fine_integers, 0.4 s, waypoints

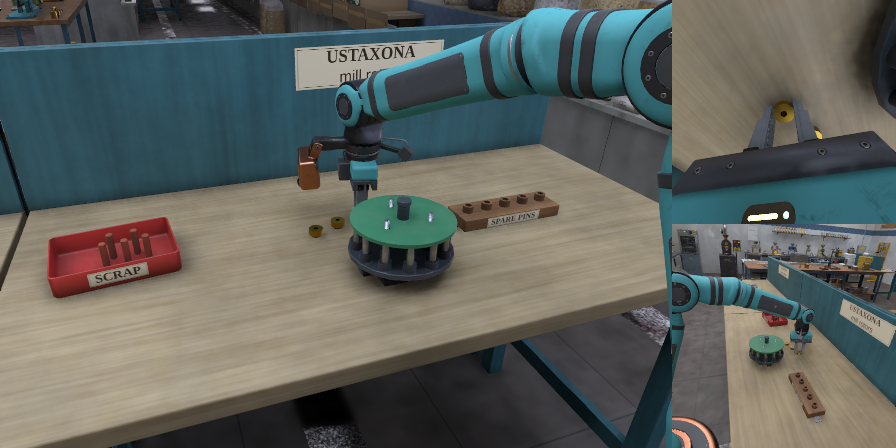R 751 -219 815, 0 0 -100, -67 74 0, 26. Base. Camera 225 545 1294, 53 -70 -48, -79 -61 0
75137,-21888,81475,-11357,29257,34,2620,0,0,0

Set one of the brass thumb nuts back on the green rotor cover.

74900,-21737,84598,-13896,28150,52,4,-7,-4,0
